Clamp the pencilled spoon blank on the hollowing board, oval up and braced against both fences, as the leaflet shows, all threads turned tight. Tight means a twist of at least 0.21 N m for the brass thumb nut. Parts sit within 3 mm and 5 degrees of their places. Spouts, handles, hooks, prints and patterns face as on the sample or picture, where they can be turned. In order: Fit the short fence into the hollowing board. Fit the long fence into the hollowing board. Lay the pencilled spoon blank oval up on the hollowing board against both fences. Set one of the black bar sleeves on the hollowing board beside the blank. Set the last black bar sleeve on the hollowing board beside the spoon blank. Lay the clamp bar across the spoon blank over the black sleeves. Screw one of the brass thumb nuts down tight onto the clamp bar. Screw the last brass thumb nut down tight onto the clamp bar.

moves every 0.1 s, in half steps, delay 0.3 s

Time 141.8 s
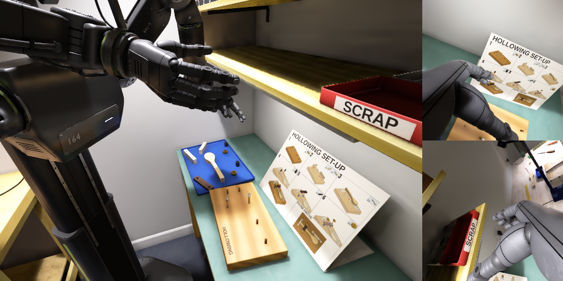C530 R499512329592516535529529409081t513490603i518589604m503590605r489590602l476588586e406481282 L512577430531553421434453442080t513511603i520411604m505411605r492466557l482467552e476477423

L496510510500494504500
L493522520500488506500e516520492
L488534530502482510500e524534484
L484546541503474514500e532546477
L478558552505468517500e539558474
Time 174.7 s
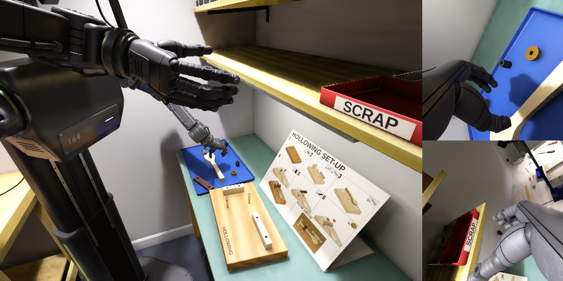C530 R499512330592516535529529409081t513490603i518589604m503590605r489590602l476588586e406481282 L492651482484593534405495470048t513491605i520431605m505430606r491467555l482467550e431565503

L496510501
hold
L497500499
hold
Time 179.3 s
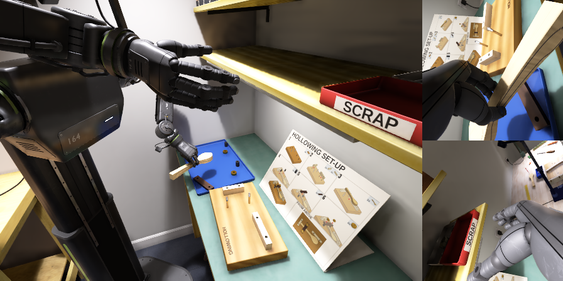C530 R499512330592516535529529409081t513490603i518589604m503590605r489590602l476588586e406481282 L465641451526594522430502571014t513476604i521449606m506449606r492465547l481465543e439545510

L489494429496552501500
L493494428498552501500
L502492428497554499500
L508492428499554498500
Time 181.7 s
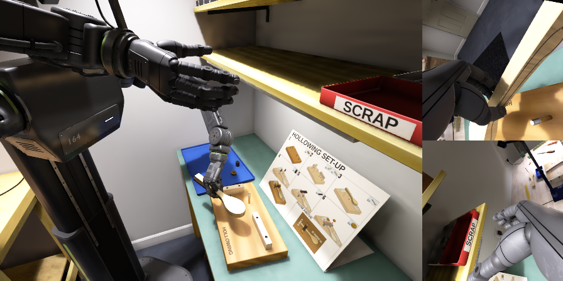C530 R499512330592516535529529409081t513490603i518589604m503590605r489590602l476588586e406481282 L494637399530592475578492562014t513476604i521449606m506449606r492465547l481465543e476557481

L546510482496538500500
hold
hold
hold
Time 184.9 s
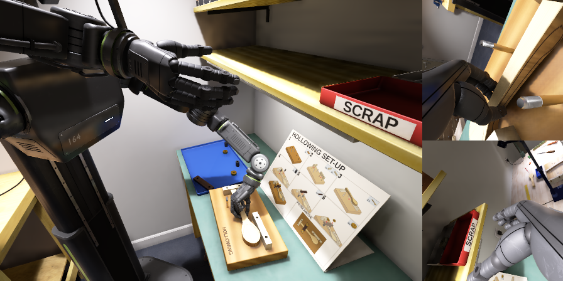C530 R499512329592516535529529409081t513490603i518589604m503590605r489590602l476588586e406481282 L514658392512590458598495518014t514476605i521449605m506449605r492464547l481465543e482574445

hold
Lt501485496i498508498m499508497
Lt501495499i499503499m500503499
Lt500501500i500499500m500499500
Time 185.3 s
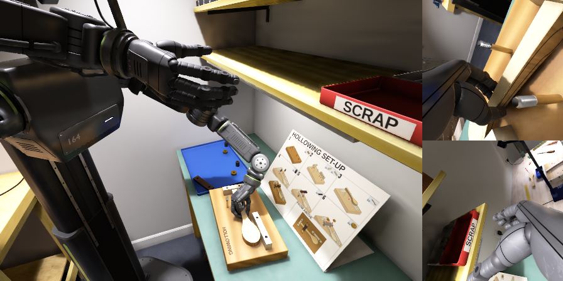C530 R499512329592516535529529409081t513490603i518589604m503590605r489590602l476588586e406481282 L514658392512590459598495518015t513476605i521449606m506449606r492464547l481465543e482574445

Lt500501500m500499500
Lt500501500i500498500m500498500
Lt500502500i500498500m500498500
L498498501t500505500i500493500m500493500r500501501l500500501
Lt500510500i500488500m500488500r500502503l500500502
Lt500512500i500486500m500486500r500501505l500501503
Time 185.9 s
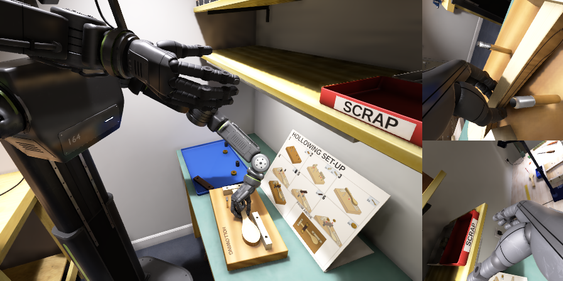C530 R499513329592516535529529409081t513490603i518589604m503590605r489590602l476588586e406481282 L514658392512590459598495518019t513478605i521447606m506447606r492464547l481465543e482574445

Lt500508500i499490500l501502505
Lm499495499r500500502
Lr500500503l500501502
Ll500500501
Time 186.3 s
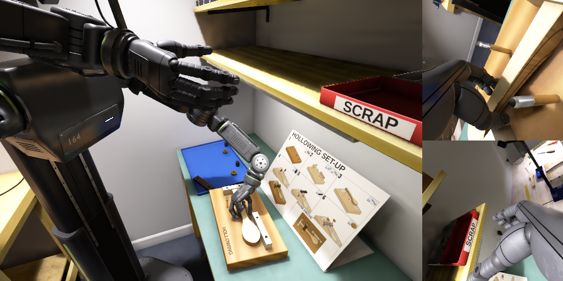C530 R499512329592516535529529409081t513490603i518589604m503590605r489590602l476588586e406481282 L515658392512590459598495518042t513488605i521434606m506434606r492466550l481465545e482574445

Lr500500503l500500501
hold
L500496500
L500492500r500500501l501500501
L498472501e512484515
L496452501e514470535
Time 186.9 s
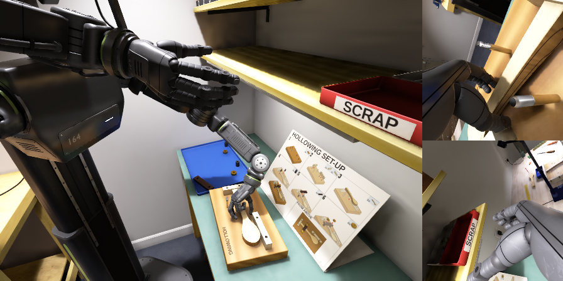C530 R499512329592516535529529409081t513490603i518589604m503590605r489590602l476588586e406481282 L515658392512590459598495518047t513491605i520431606m505431605r492466555l482467549e482574445

L494440507500490504500e512466553
L490436513499478509500
L490444517497466514500
L489452522496458517500
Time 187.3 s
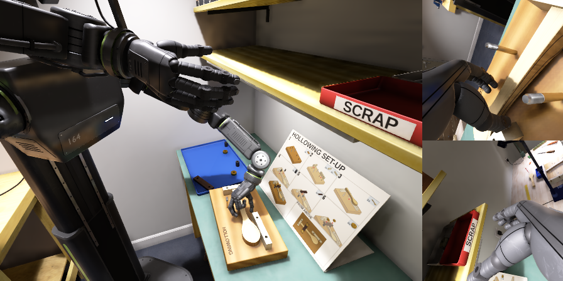C530 R499512329592516535529529409081t513490603i518589604m503590605r489590602l476588586e406481282 L515653392512590459598495519047t513491605i520431606m505431605r492466555l482467550e484570449

L490460523494454517500
L491464525494452517500
L492468529493452516500
L494470533491454516500
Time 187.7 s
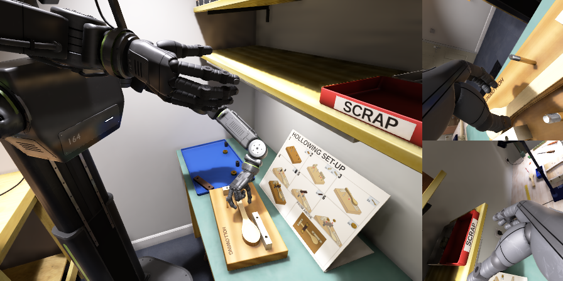C530 R499512329592516535529529409081t513490603i518589604m503590605r489590602l476588586e406481282 L514646395513591460594502535047t513491605i520431606m505431605r492466556l482467550e483568458

L497472536491454514500e475484562
L499474535489454515500
L503478535488452513500
L508480536488452513500
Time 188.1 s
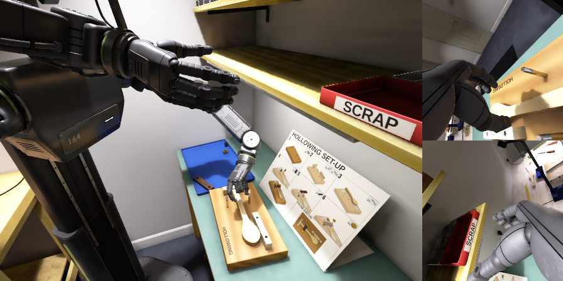C530 R499512329592516535529529409081t513490603i518589604m503590605r489590602l476588586e406481282 L513641399516591461581511558047t513491605i520431606m505431605r492466556l482467550e479566469

L514480535487452511500
L517482532487454510500
L521484531485454510500
L524484527484452508500
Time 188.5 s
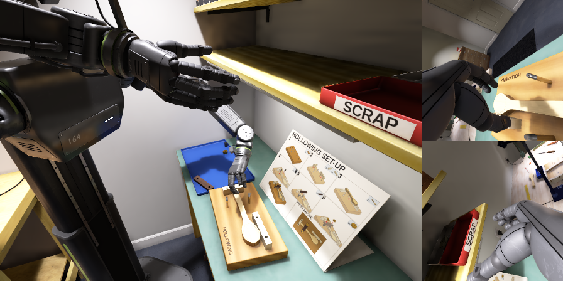C530 R499512330592516535529529409081t513490603i518589604m503590605r489590602l476588586e406481282 L514637406520589460559522578047t513491605i520431606m505431605r492466556l482467550e473563480

L529486523483452507500
L531486520485452506500e466514522
L535486518484454504500e465522516
L536486516486458503500e468524511
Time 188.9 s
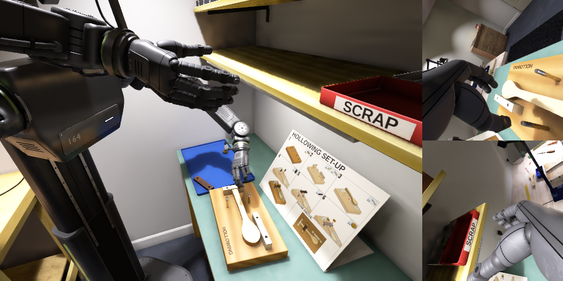C530 R499512330592516535529529409081t513490603i518589604m503590605r489590602l476588586e406481282 L518635410525587458539530587047t513491605i520431606m505431605r492466556l482467550e470563485

L527490513490470502500
L516494507
hold
hold
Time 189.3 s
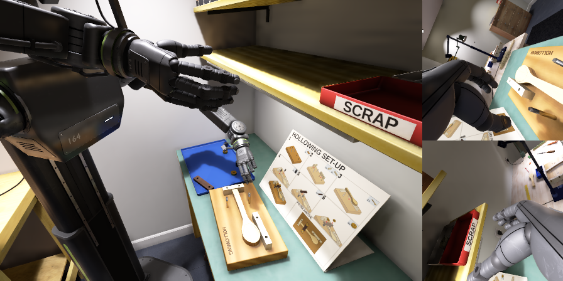C530 R499512330592516535529529409081t513490603i518589604m503590605r489590602l476588586e406481282 L524633413533585458517538591047t513491605i520431606m505431605r492466556l482467550e464565488

hold
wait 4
L497498497
hold
hold
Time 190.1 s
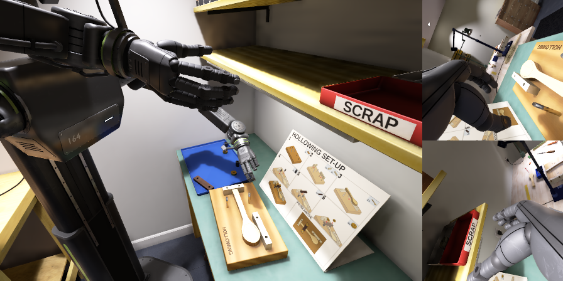C530 R499512330592516535529529409081t513490603i518589604m503590605r489590602l476588586e406481282 L525632413535584459512540591047t513491605i520431606m505431605r492466556l482467550e463566488

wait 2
Le493512498
L497498499e481528495
Le468544491
Le461556483
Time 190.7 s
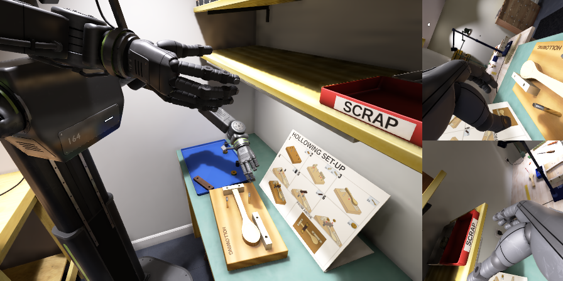C530 R499512330592516535529529409081t513490603i518589604m503590605r489590602l476588586e406481282 L525632413535584459512540591047t513491605i520431606m505431605r492466556l482467550e463567488

Le456562476
Le453568467
Le451572457
Le449576447
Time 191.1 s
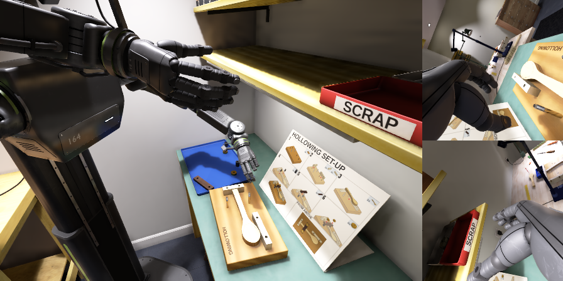C530 R499512330592516535529529409081t513490603i518589604m503590605r489590602l476588586e406481282 L525632413534584458513540591047t513491605i520431606m505431605r492466556l482467550e459572487

Le451578436
L496500501500498500500e455576423
Le462566420
hold
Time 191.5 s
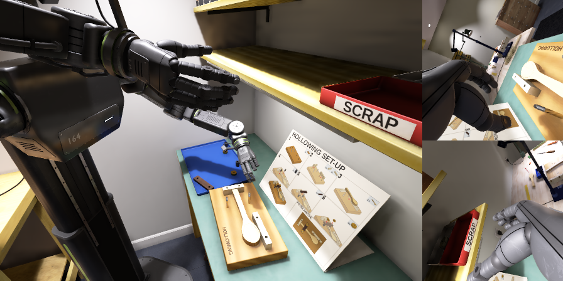C530 R499513330592516535529529409081t513490603i518589604m503590605r489590602l476588586e406481282 L525632413535584458513540591047t513491605i520431606m505431605r492466556l482467550e449586479

hold
L499500503
hold
hold
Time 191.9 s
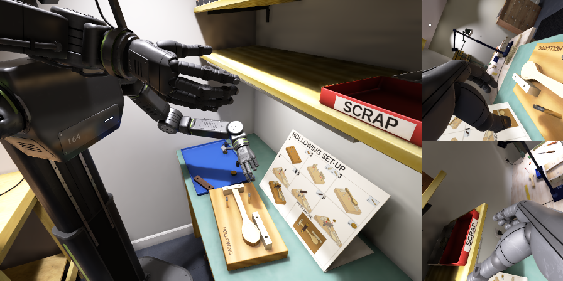C530 R499512329592516535529529409081t513490603i518589604m503590605r489590602l476588586e406481282 L525632413535584458512540591047t513491605i520431606m505431605r492466556l482467550e445593471

hold
L495500521502496499500
L490504545504490500500
L487506570508478503500
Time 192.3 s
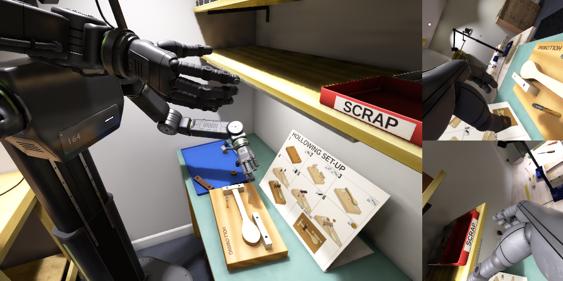C530 R499512330592516535529529409081t513490603i518589604m503590605r489590602l476588586e406481282 L525632413535584458512540591047t513491605i520431606m505431605r492466556l482467550e444594469

L484508584513468506500
L482508591516460507500
L483508593518456508500e440490539
L486508594518454508500e441488536
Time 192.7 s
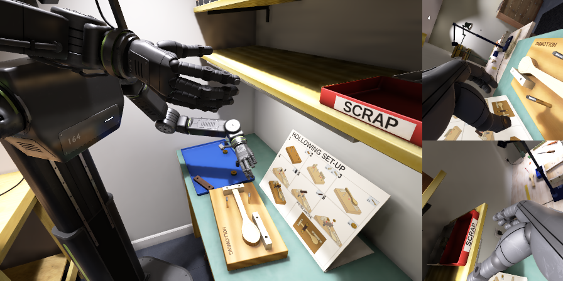C530 R499513329592516535529529409081t513490603i518589604m503590605r489590602l476588586e406481282 L524633422537586465503537593047t513491605i520431606m505431605r492466556l482467550e439593474

L486510596516454509500
L486510596514454509500
L485510598514452509500
L484510601512452508500
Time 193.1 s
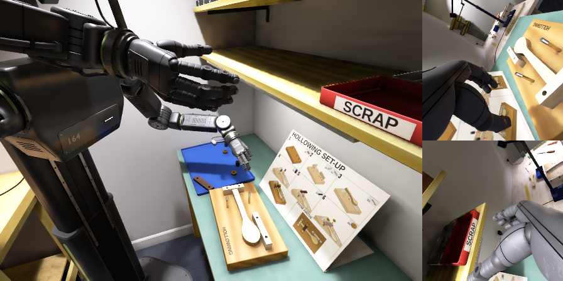C530 R499512330592516535529529409081t513490603i518589604m503590605r489590602l476588586e406481282 L522635436539590480481529594047t513491605i520431606m505431605r492466556l482467550e432592479

L483512604510450509500
L482512606507450506500
L483512608504450505500
L483512610501450504500
